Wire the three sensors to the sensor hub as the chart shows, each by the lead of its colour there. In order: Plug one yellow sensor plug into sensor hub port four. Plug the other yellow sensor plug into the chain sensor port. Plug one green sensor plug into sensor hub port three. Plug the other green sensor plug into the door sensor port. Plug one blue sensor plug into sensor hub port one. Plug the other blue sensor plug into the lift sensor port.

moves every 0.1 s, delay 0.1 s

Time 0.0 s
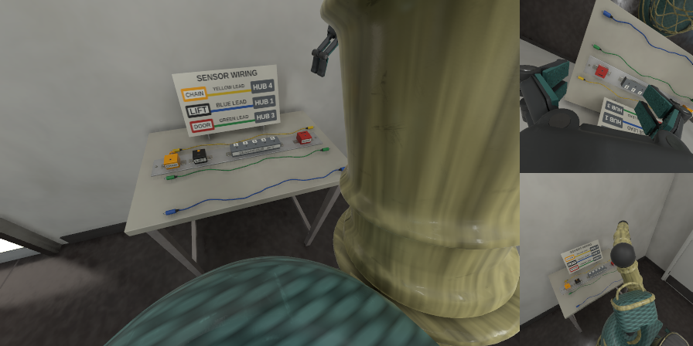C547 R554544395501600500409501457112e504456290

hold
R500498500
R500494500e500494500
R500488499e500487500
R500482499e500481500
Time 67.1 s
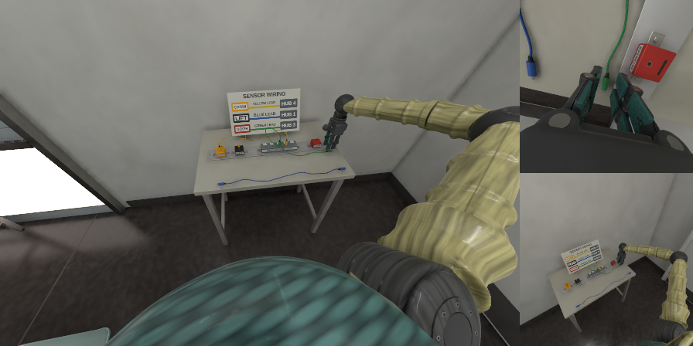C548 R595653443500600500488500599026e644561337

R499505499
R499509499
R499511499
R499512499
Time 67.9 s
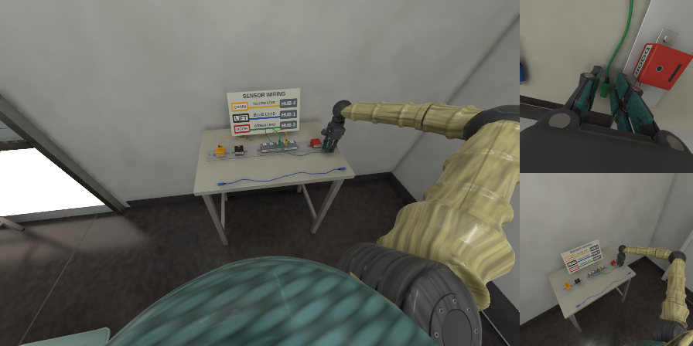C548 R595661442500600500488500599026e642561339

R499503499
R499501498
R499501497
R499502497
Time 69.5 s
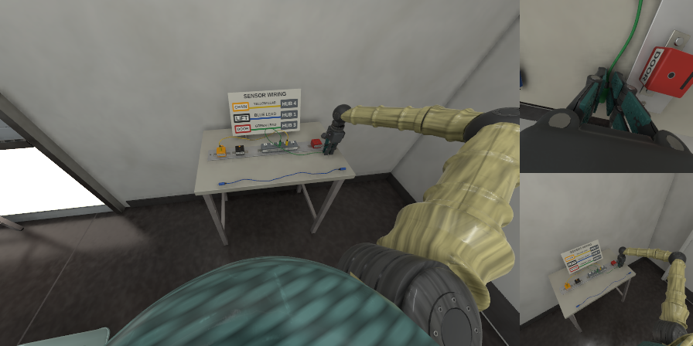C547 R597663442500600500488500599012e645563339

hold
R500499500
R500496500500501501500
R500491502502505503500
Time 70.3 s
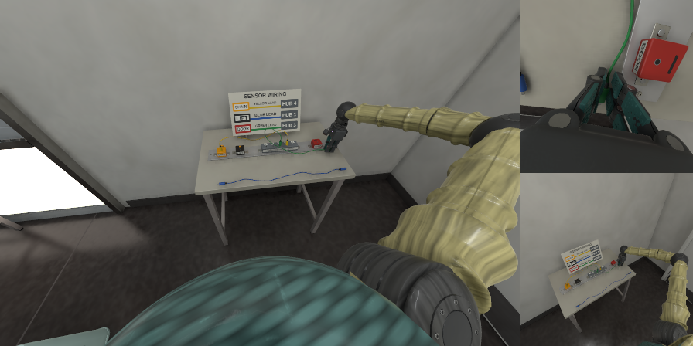C547 R597658444494600507504494600012e650566334

R497482505507516506500
R496482505508516506500
R495482505508516506500
R495482504508516506500
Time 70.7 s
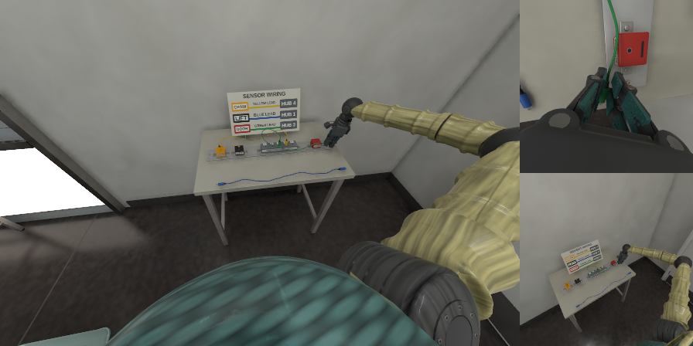C548 R594651445487597520530485594012e653571326

R495482503508516505500
R494482503509515505500
R494484503509515505500
R494485503509515505500
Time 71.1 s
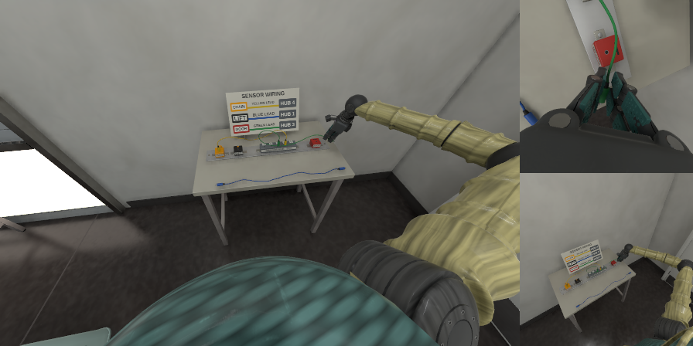C548 R591644447485592535553477582012e654577319

R493484504510515505500
R492486504510515505500
R492488503511515505500
R492490504512514504500
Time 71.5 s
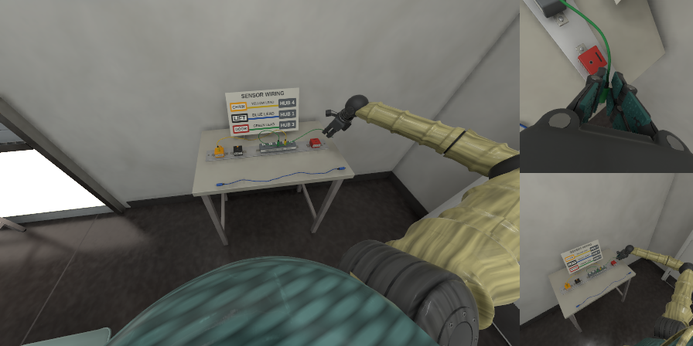C548 R588637449488585552572471564012e656582315

R492491504512514504500
R491493504512513505500
R490495504513513505500
R490496504514512505500
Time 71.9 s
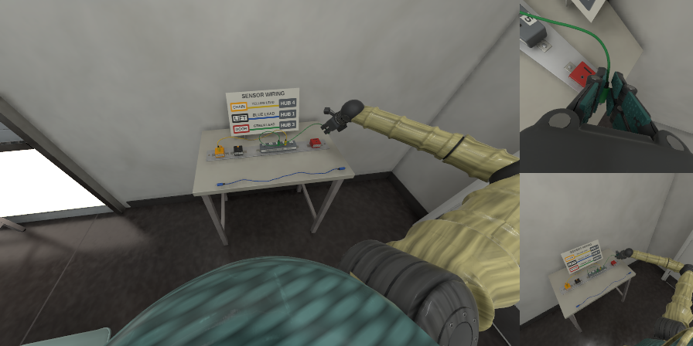C548 R586633451495573568585467542012e658583314

R491497503514511505500
R492500502515509506500
R492502502516508506500
R492503501517507507500
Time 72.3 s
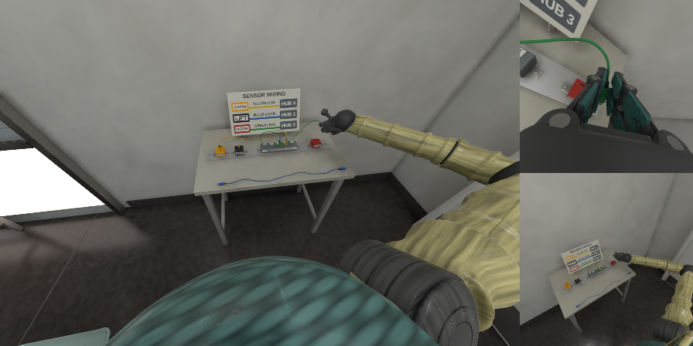C547 R583631453502557582592467520012e660584315

R493504501517505508500
R494507500517502508500
R496509499516500509500
R498511498516499510500
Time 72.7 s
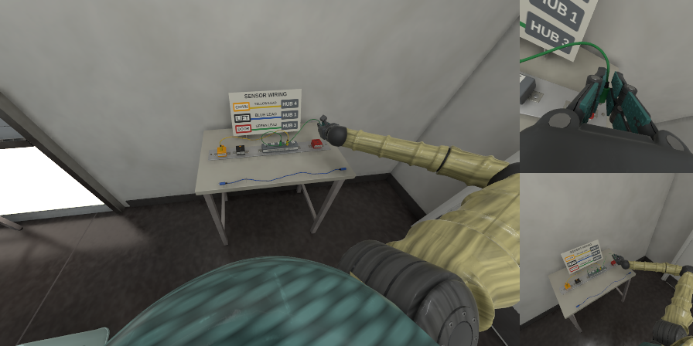C547 R582633454502534594596475507012e663585316

R498511498516498511500
R498511496515496511500e500501500
R498510495513495511500e499498502
R498510495511495510500e497496505
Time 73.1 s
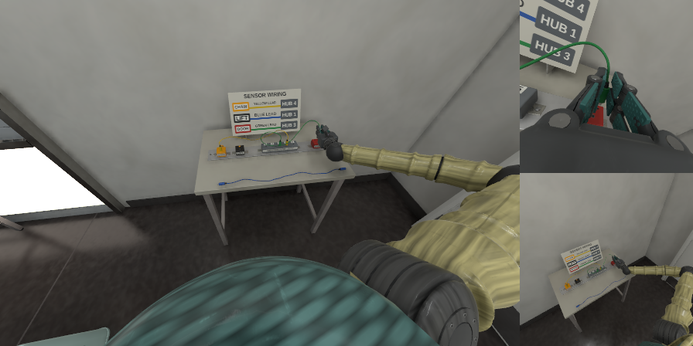C547 R580639453494513599599490508012e661585315

R499507497509496508500e496492508
R499504498506498505500e496492508
R499503498503499503500e497494506
hold
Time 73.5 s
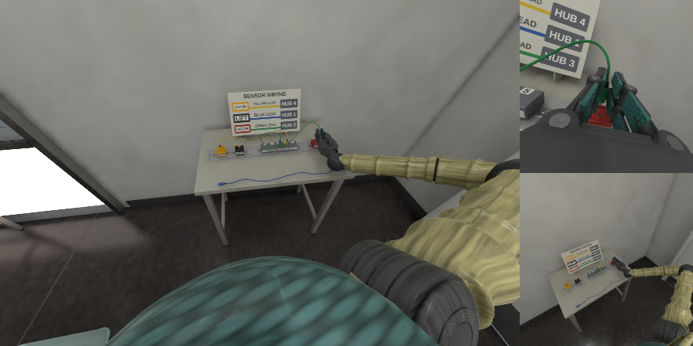C547 R580642451488500599599499512012e659583318

hold
hold
hold
hold
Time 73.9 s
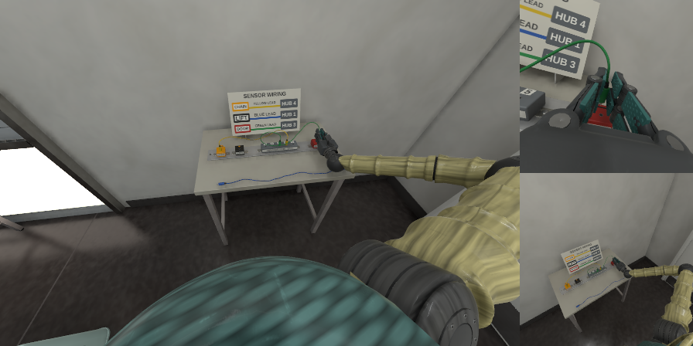C547 R580642452488500599599500512012e659582318

hold
hold
hold
hold
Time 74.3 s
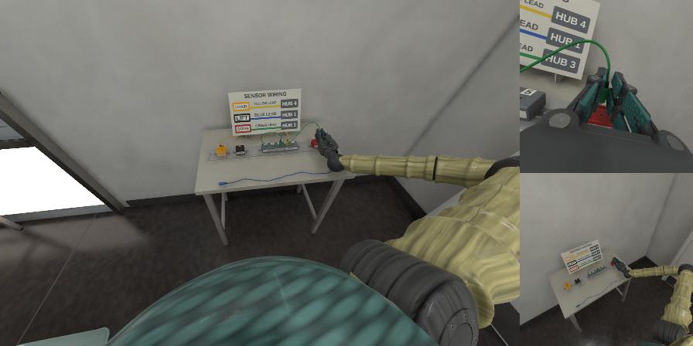C547 R581642452488500599599500512012e661582319

hold
hold
R500499500
R499498500
